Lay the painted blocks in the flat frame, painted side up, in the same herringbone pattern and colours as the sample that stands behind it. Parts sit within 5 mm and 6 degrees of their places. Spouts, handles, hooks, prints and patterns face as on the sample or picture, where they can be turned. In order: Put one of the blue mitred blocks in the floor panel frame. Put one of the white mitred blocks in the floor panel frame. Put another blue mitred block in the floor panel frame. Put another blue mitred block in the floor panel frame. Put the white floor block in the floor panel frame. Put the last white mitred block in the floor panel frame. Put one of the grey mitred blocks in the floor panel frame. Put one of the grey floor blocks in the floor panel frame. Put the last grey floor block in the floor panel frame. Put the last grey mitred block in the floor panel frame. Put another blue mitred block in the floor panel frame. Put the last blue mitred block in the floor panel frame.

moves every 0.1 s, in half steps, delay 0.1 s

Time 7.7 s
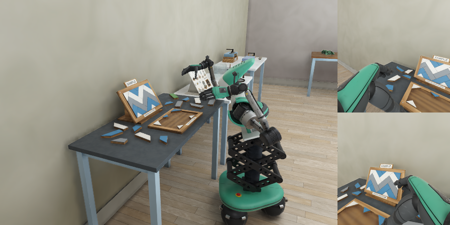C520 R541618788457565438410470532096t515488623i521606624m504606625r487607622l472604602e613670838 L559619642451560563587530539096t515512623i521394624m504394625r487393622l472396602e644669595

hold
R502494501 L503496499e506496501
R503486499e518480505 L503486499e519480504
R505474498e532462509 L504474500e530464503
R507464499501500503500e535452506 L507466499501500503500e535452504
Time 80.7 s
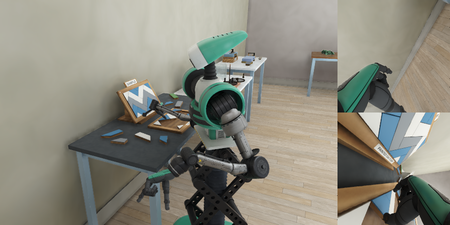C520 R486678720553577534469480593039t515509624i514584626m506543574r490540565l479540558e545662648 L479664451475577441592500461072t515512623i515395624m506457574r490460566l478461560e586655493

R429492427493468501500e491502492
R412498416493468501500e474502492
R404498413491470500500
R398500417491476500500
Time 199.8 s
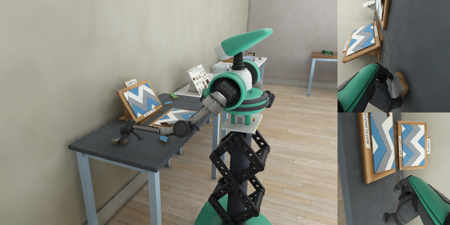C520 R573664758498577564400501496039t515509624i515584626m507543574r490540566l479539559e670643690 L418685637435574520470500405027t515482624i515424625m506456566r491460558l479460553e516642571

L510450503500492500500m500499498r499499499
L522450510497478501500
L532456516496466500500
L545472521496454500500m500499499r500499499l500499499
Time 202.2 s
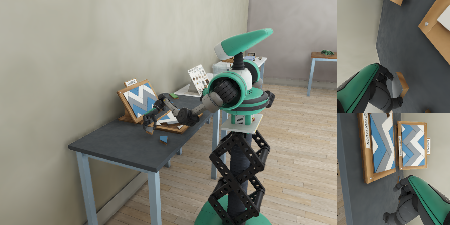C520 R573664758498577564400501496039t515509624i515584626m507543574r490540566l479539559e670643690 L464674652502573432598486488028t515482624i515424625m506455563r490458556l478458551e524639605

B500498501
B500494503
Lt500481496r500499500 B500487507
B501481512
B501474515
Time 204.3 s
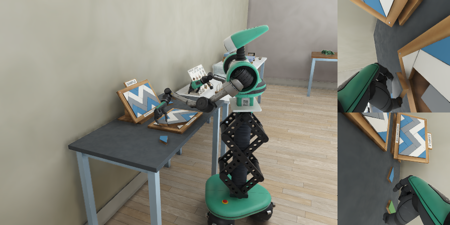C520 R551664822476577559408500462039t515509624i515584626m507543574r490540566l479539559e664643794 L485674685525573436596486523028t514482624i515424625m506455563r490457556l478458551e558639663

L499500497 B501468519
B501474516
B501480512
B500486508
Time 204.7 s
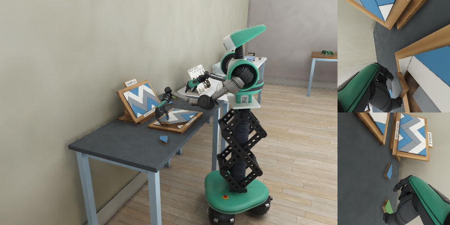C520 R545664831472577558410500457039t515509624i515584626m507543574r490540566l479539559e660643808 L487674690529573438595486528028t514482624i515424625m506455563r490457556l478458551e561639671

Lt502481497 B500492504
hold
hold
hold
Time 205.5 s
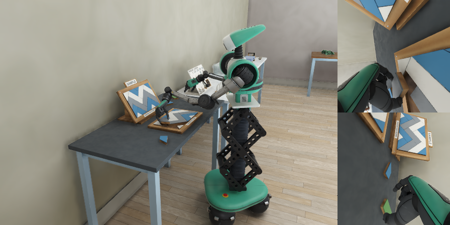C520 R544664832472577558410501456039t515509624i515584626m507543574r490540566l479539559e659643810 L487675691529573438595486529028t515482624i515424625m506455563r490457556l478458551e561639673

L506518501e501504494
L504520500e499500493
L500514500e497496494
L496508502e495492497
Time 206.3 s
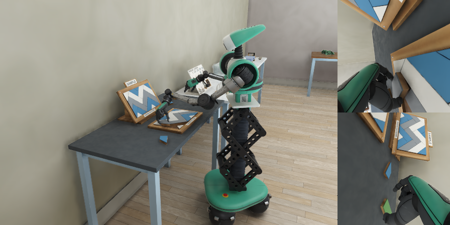C520 R544664832472577558410501456039t515509624i515584626m507543574r490540566l479539559e659644810 L487679692528573438595489529028t515482624i515424625m506455563r490457556l478458551e560638671

L506504501495500520500
L506502501503500515500
L505500498511500509500
hold
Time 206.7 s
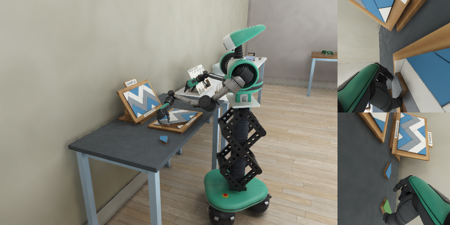C520 R544664832472577558410501456039t515509624i515584626m507543574r490540566l479539559e659643810 L488680692519576437596500529028t515482624i515424625m506455563r490457556l478458551e562641668

hold
L500500500
hold
hold
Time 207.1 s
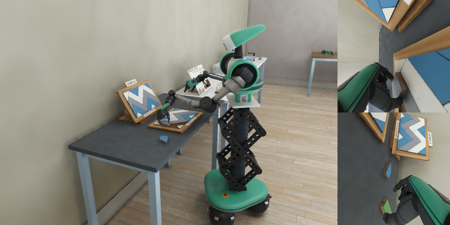C520 R544664832472577558410501456039t515509624i515584626m507543574r490540566l479539559e659643810 L488680692518578440596500529028t515482624i515424625m506455563r490457556l478458551e563642667

L500500500502500501500t500490499i501510499
Lt500501500i500501500
L498502499i500499500
L498500499t500501500i500498500
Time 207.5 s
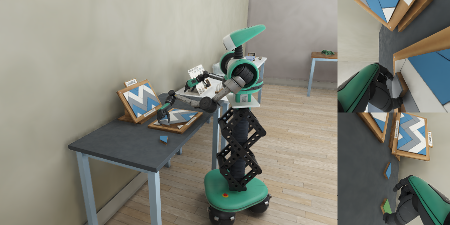C520 R544664832472577558410501456039t515509624i515584626m507543574r490540566l479539559e659643810 L488680692518579441596500529030t514484625i515423626m506455563r490457556l478458551e563642667

L500496500t500501500i500498500
L500492500t500502500i500498500
L500484500t500506500i500495500m500501505r500502503l500502504
L501476498m500502507r500502506l500501503
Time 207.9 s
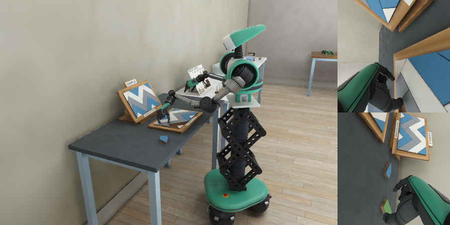C520 R544664832472577558410501456039t515509624i515584626m507543574r490540566l479539559e659643810 L488679692518579441596501529032t514485625i515421626m506455563r490457556l478458551e563642666

L501472487498508499500m500502507r500500505l501502506
L501472470498516499500m500500506r500500503l501500503
L503484442500528500500m500500504r500500502l500500503
L502494416500536500500m500500503r500500502l500500502
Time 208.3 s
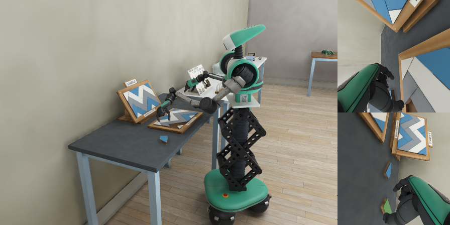C520 R544664832472577558410500456039t515509624i515584626m507543574r490540566l479539559e659643810 L488673688513578439598500521039t515490625i515417626m506457572r490459562l479460557e565643656

L502500395500534500500r500500502e538508377
L501502385499526502500r500500502e543496380
L501512381498518499500l500500501e546490395
L499520384498510499500r500501501e545486413
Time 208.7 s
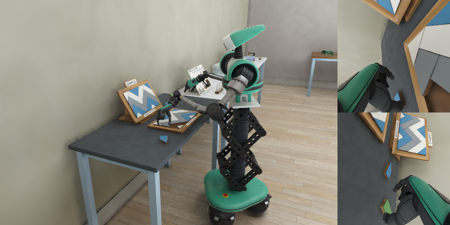C520 R544664832472577558410500456039t515509624i515584626m507543574r490540566l479539559e659643810 L487674664498578437600501498039t515491625i515416626m506457574r490459564l478460558e574644631

L498526391r500501501e540484429
L497524404500502500500l501501501
L498518430
L499512458
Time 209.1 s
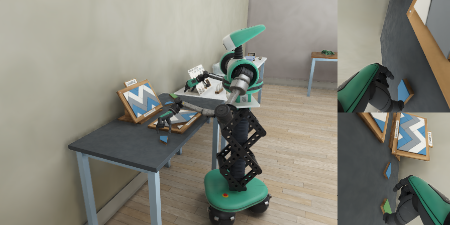C520 R544664832472577558410500456039t515509624i515584626m507543574r490540566l479539559e659644810 L486678644496578437600501494039t515491625i515416626m506457574r490460566l478461559e580641620

L499506481
hold
hold
L499518502497500501500
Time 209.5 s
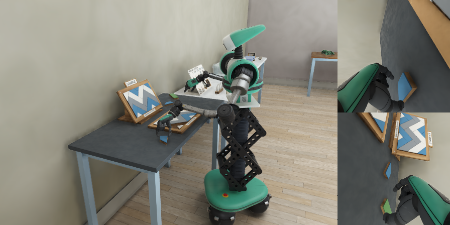C520 R544664832472577558410501456039t515509624i515584626m507543574r490540566l479539559e659644810 L486680638496578437600501494039t515491625i515416626m506457574r490460566l479461560e582640617

L497534501t500498500i500502500
L498530499498498499500t500493500i500508500
L498516499t500489500i500512500
L500506500500500500500t500490500i500511500
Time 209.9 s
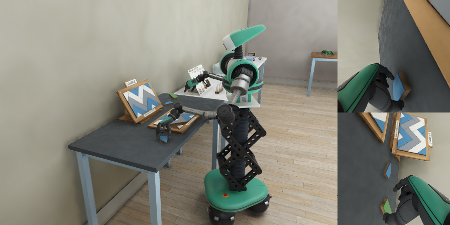C520 R544664832472577558410501456039t515509624i515584626m507543574r490540566l479539559e659644810 L486686638497577436600500495032t515486625i514422626m506457574r490460566l479461560e582642619

Lt501501500i501502500
Lt501495499i501508498m500500499r500500499l500500499
Lt501487498i502516497m500500497r500500497l500500497
Lt501481497i502519496l501500497
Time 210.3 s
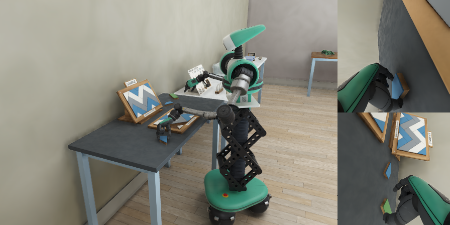C520 R544664832472577558410501456039t515509624i515584626m507543574r490540566l479539559e659644810 L486686638496577436600500495029t515485625i515425625m506457573r490460565l479461559e582642619

Lm500500497r500500497
Lt502479496i502519496m500500497r500500497l501499497
Lm500500497
L500498500m500500497r500500497l500500498
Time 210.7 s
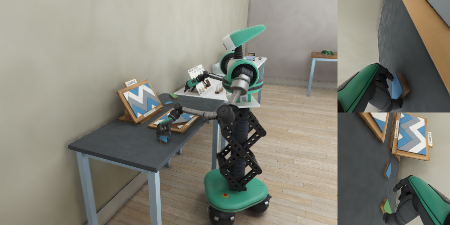C520 R544664832472577558410501456039t515509624i515584626m507543574r490540566l479539559e659644810 L486686638496577436600500495028t515485624i515426625m506457570r490460562l480461556e582642619

L500488500m500500497r500500497l500500498
L499474502
L502460505m500500497r499499498l500499498
L506450517
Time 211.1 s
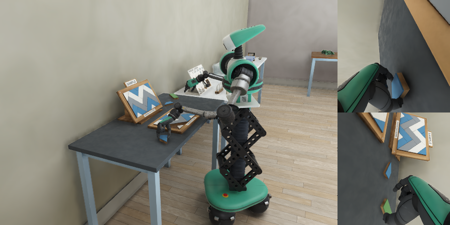C520 R544664832472577558410501456039t515509624i515584626m507543574r490540566l479539559e659644810 L486684638496577436600500495028t515484624i514426625m506457566r491460558l479460553e582641618

L514448540500496496500
L524452564499494493500t501481497i503520496m500499499r500499499l500499499
L531472587499488493500
L535490600500482491500e462518571
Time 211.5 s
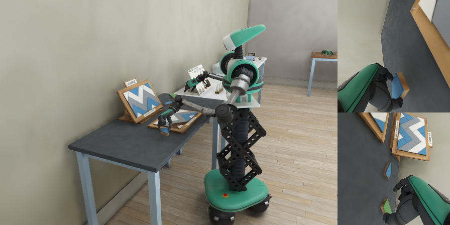C520 R544664832472577558410501456039t515509624i515584626m507543574r490540566l479539559e659644810 L490672648501577436600498498028t515484624i515426625m506456563r490459557l478459552e577642624

L537498606501476489500t501480496m500499499r500498499e458516586
L535500605500474491500e460514595
L533510597500472491500
L528516585502472492500e493526609
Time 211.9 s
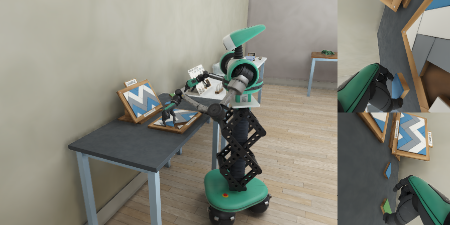C520 R544664832472577558410501456039t515509624i515584626m507543574r490540566l479539559e659643810 L498672669515577438599492513029t515484624i515426626m506455562r490457556l478459551e571645639

L520516562501478494500e514534600
L514514536500486496500e521526572
L506508515e514514536
L501502503
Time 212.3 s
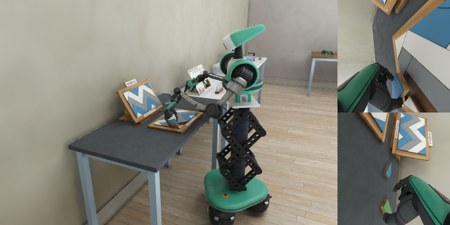C520 R544664832472577558410501456039t515509624i515584626m507543574r490540566l479539559e659643810 L503675683529577443594486530029t515484624i515426626m506455562r490457556l478459551e572651660

hold
hold
hold
hold
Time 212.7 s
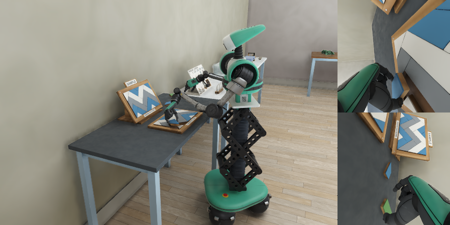C520 R544664832472577558410501456039t515509624i515584626m507543574r490540566l479539559e659644810 L503676683529576442595487530029t515484624i515426626m506455562r490457556l478459551e572651660

L500506500
L501514498
L501516498498500499500
L500512500
L496508500
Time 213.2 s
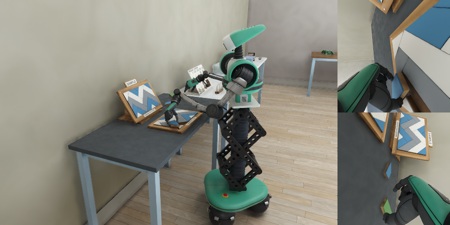C520 R544664832472577558410501456039t515509624i515584626m507543574r490540566l479539559e659644810 L503678683529576442595486530029t515484624i515426626m506455562r490457556l478459551e573651660

L493502501
L496500500500500504500
L502502501499500511500
L506504501496500516500
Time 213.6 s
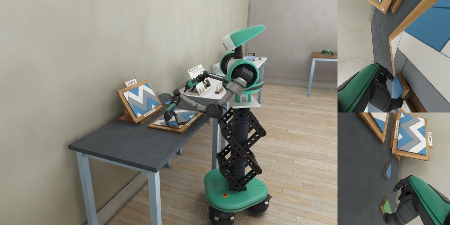C520 R544664832472577558410501456039t515509624i515584626m507543574r490540566l479539559e659644810 L502679683527576441595489530029t515484624i515426626m506455562r490457556l478459551e574652660

L508504502495500518500
L506502501503500515500
L503500499510500510500
hold
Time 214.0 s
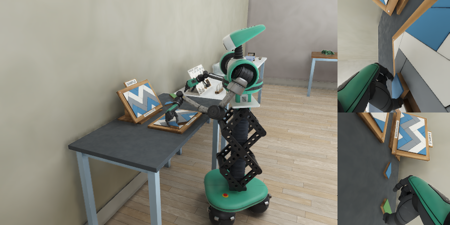C520 R544664832472577558410501456039t515509624i515584626m507543574r490540566l479539559e659644810 L503680684518579442596500530029t515484624i515426626m506455562r490457556l478459551e577654657

hold
L500498500
hold
L500498500502500501500
hold
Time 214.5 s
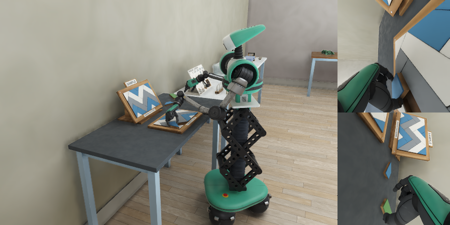C520 R544664832472577558410501456039t515509624i515584626m507543574r490540566l479539559e659644810 L503680683518581443595500530029t515484624i515426626m506455562r490457556l478459551e577654657

hold
L500502500t501485498i502515497
Lt500495499i500505499
L502500501t500501500i500499500
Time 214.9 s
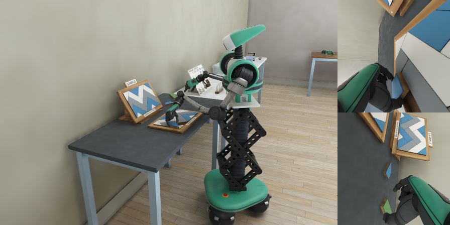C520 R544664832472577558410501456039t515509624i515584626m507543574r490540566l479539559e659644810 L503680683517581444595500530029t515484624i515425626m506455562r490457556l478459551e577654657

Lt500501500i500499500
L500496500t500502500i500498500
R498500499 L500492500t500502500i500498500
R487502502500508500500 L500484500t500505500i500494500m500501502r500501502l500501502
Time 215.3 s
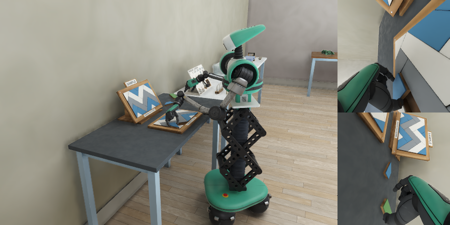C520 R544664832472577558410501456039t515509624i515584626m507543574r490540566l479539559e659644810 L503680683517581444595500530032t515486624i515423626m506455562r490457556l478459551e577654657

R474508506500518500500 L500476496i500493500m500501507r500502504l500501503
R450516506500532500500 L500470479498506499500t500502500i500495500m500502507r500503505
R428524505500546500500 L503466458498514499500m500501507r500501506l501501505
R414526502500556500500 L510474425498524499500m500500505
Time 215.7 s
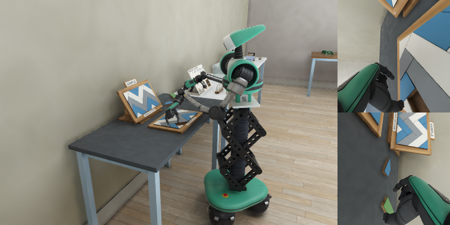C520 R537667834483577562404501472039t515509624i515584626m507543574r490540566l479539559e644652809 L503674680515581443596500526039t515490624i515416626m506457569r490460560l478460554e577654652

R407526493502562501500 L516482394498534499500m500499504r500500504l501501504e549496381
R408526484502564501500 L526484377498540499500l500500502e569482358
R407526477502564501500 L536484371496542500500r500500502l500500502
R411528470502562501500 L545484372496544500500l500500501
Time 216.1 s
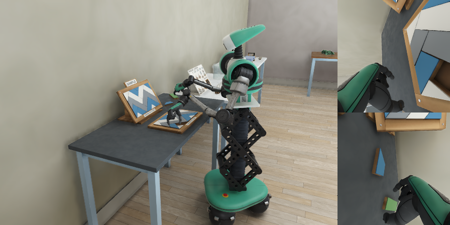C520 R520673833509577564401501513039t515509624i515584626m507543574r490540566l479539559e620659802 L506671661503580440600500505039t515490624i515416626m506456574r490460565l479461559e587652631

R417524464502560501500 L547482380497542501500
R439516470500544500500 L540484413497532501500
R462510478500526500500e437476478 L530488443498522499500
R474512485500520500500e458478492 L526492455498516499500e539402439
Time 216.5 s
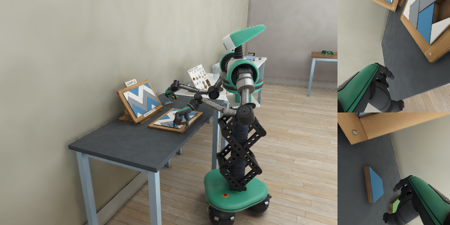C520 R504677826534576555414501552039t515509624i515584626m507543574r490540566l479539559e592656789 L515667636484578440597501475039t515490624i515416626m506456574r490459566l479461560e609635602

R476512486500518500500e460476493 L525494459498516499500e540406454
R477510484500518500500e459474491 L524494461498516499500e556448479
R478508485500516500500e462476490 L531494453500520500500e595500508
R481508485499514502500e466478490 L543490437499524502500e629528532
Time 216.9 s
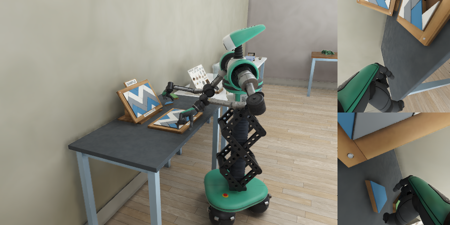C520 R499680822543575549424501565039t515509624i515584626m507543574r490540566l479539559e580649786 L520666626475578442592500460039t515490624i515416626m506456574r490459566l479461560e625619593

R486506488499512502500e473480491 L549488426496524502500e629526543
R494504494e484486496 L539488439496518502500e593514539
R498502499500502500500 L524492461497512501500e555510529
L510496483e522512517
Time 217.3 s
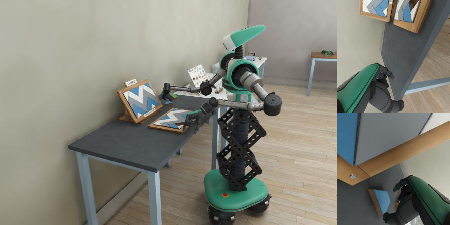C520 R496681820546576546429501570039t515509624i515584626m507543574r490540566l479539559e576646785 L529664613465577446584501446039t515490624i515416626m506456574r490459566l479461560e647623601

Le508514509
hold
hold
R502502501
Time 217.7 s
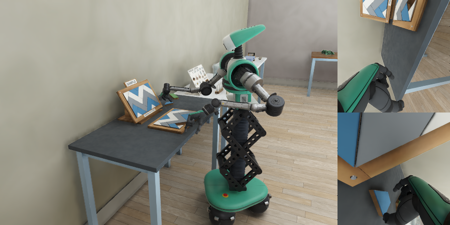C520 R496681820546576546429501570039t515509624i515584626m507543574r490540566l479539559e576646785 L530664611465577446584500445039t515490624i515416626m506456574r490459566l479461560e647624602

R502518501
R502532501t500502500i500498500 L500500500
R502528501t500508500i500493500
R500516500t500511500i500489500
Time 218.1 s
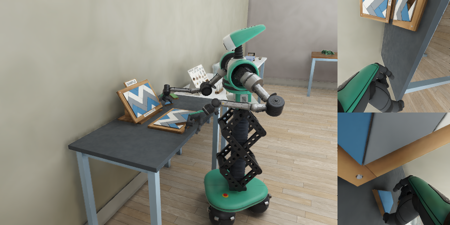C520 R497685820546576546429501570039t515510624i515584626m507543574r490540566l479539559e577647785 L530663611465577446584500445039t515490624i515416626m506456574r490459566l479461560e647624602

R500506500t500511500i500489500
Rt500499500i500498500
Rt500505499i501492498m500500499r500500499l500501499
Rt501513498i502485497m500500497r500500497l501500498
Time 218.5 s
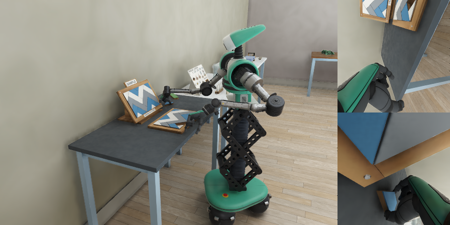C520 R497687820546576546429501570030t515515625i515577626m507543574r490540566l479539559e577647785 L530664611465577446584500445039t515490624i515416626m506456574r490459566l479461560e647624602

Rt501519496i502482496l501500497
Rm500500497r500500497l501500497
Rt501521496i501481496m500500497r500500497
Rm500500497r500500497l500500498
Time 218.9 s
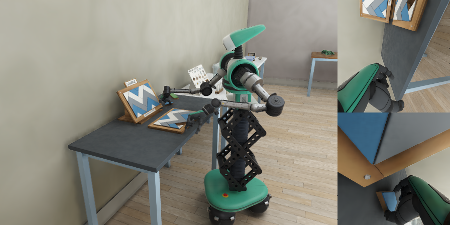C520 R497687820546576546429501570028t515516624i515575625m507543571r490540563l479539556e577647785 L530664611465577446584500445039t515490624i515416626m506456574r490459566l479461560e647624602

Ri502481496m500500497r500500497l500500498
hold
Rm500500497r500501497l500501498
R498498499
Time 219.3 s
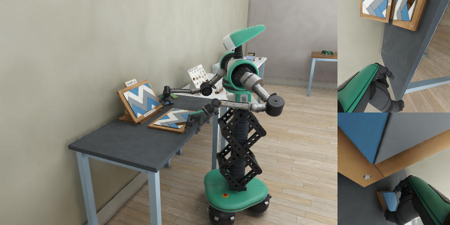C520 R497687820546576546429501570028t515516624i515575625m507543567r490540560l479539554e577647785 L530664611465577446584500445039t515490624i515416626m506456574r490459566l479461560e647624602

Rm500500497r500501498l500501498
hold
R501500498m500501498r499501498l500501499
hold
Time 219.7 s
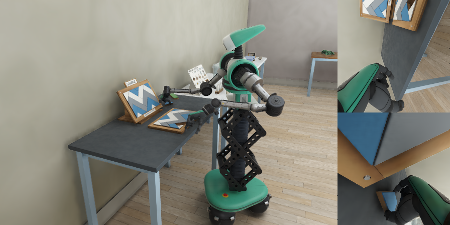C520 R496687820546576546429501570028t515516624i515575625m507544563r490542557l478541551e577647785 L530664611465577446584500445039t515490624i515416626m506456574r490459566l479461560e647624602

R500494500
R500482500
R503466499502498501500
R505454498502494501500
R510450494500484500500
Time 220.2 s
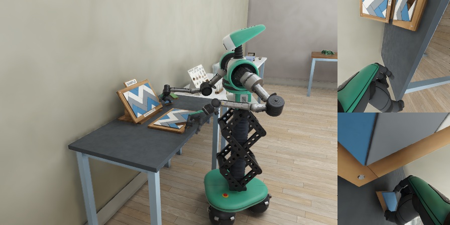C520 R497682820545576547428500569029t515516624i515575625m507544563r490542556l478541551e578648786 L530664611465577446584500445039t515490624i515416626m506456574r490459566l479461560e647624602

R516452488500472500500
R523466481502458501500
R530484476502448501500
R533496470502444501500
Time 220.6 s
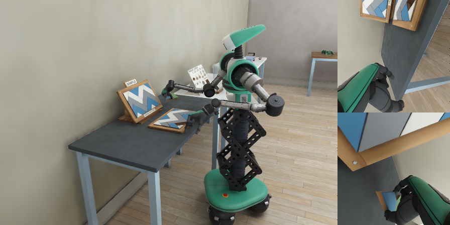C520 R499674818534576556415499553029t515516624i515575625m507544563r490542556l478541551e586652789 L530664611465577446584500445039t515490624i515416626m506456574r490459566l479461560e647624602

R532500468503442502500
R531500465501440503500
R531500465501440503500e584500555
R531500462501442503500e579490559
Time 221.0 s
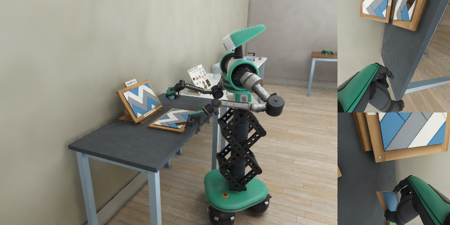C520 R505673811506575566401497512029t515516624i515575625m507544563r490542556l478541551e605658798 L530664611465577446584500445039t515490624i515416626m506456574r490459566l479461560e647624602

R528500458499442502500
R527500456499440502500
R527500453499440502500
R526500450499442502500
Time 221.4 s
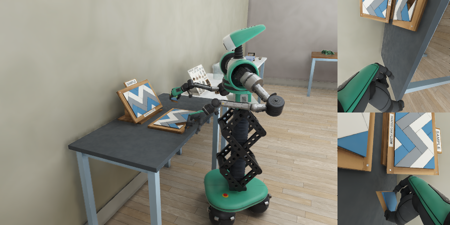C520 R510673802475574562406496467029t515516624i515575625m507544563r490542556l478541551e621654811 L530664611465577446584500445039t515490624i515416626m506456574r490459566l479461560e647624602

R526500446497442501500
R524502442497442501500
R522502437496442502500
R520502428497442501500
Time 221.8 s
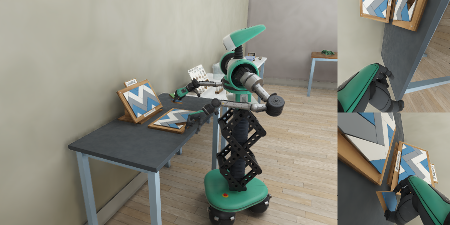C520 R516673787448574542433494426029t515516624i515575625m507544563r490542556l478541551e630640827 L530664611465577446584500445039t515490624i515416626m506456574r490459566l479461560e647624602

R519500421497442501500
R515500417497442501500
R514500411497444501500
R511500403496448500500
